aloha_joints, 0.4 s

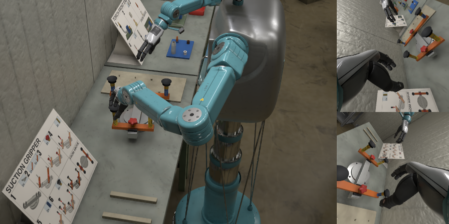R joints 36 63 -50 128 62 -42 -21, 404 -167 1106, 38 7 -92, 28 94 19, 78, tips 15 0 124, 23 93 125, 6 94 125. L joints 43 77 -56 123 75 -33 -32, 429 261 1122, 42 2 -91, -36 92 -15, 52, tips 16 -13 125, 24 -80 125, 6 -80 125. Torso joints 483. Base. Camera 20 1511 2167, 13 -77 -63, -99 -17 1
[0.748, 1.345, -0.972, 2.145, 1.317, -0.581, -0.566, 0.54, 0.016, -0.013, 0.125, 0.024, -0.080, 0.125, 0.006, -0.080, 0.125, 0.628, 1.102, -0.880, 2.232, 1.075, -0.735, -0.372, 0.81, 0.015, 0.000, 0.124, 0.023, 0.093, 0.125, 0.006, 0.094, 0.125, 0.483, 0.000, 0.000, 0.000]

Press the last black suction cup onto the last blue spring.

[0.748, 1.345, -0.973, 2.145, 1.318, -0.580, -0.566, 0.54, 0.015, -0.014, 0.125, 0.024, -0.081, 0.125, 0.006, -0.080, 0.125, 0.606, 1.108, -0.881, 2.219, 1.053, -0.687, -0.396, 0.82, 0.015, 0.000, 0.124, 0.023, 0.094, 0.125, 0.006, 0.094, 0.125, 0.483, 0.000, 0.000, 0.000]
